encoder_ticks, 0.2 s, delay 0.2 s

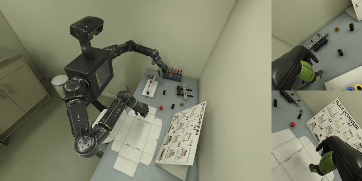R joints 77 48 -79 132 51 -80 64, 414 -104 172, 0 0 -100, 94 33 0, 28, tips 15 17 124, 15 76 125, 6 43 74, -10 40 66, -21 39 59. L joints 23 74 -21 112 61 -64 32, 467 385 142, 0 -5 -100, -100 -2 0, 15, tips 15 -26 124, 15 -68 125, 7 -44 74, -10 -40 65, -21 -39 60. Torso joints 425. Base. Camera 525 -574 897, -22 66 -72, 95 32 1
2922,2590,1152,3547,2632,1137,2778,28,15,17,124,15,76,125,6,43,74,-10,40,66,-21,39,59,2305,2894,1804,3327,2739,1325,2414,15,15,-26,124,15,-68,125,7,-44,74,-10,-40,65,-21,-39,60,425,0,0,2048

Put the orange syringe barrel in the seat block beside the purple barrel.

2922,2591,1152,3548,2632,1137,2779,27,15,16,124,15,77,125,6,43,74,-10,40,66,-21,39,59,2419,2791,1772,3088,2683,1297,2320,15,15,-25,124,15,-67,125,7,-44,74,-10,-40,65,-21,-39,60,425,0,0,2048
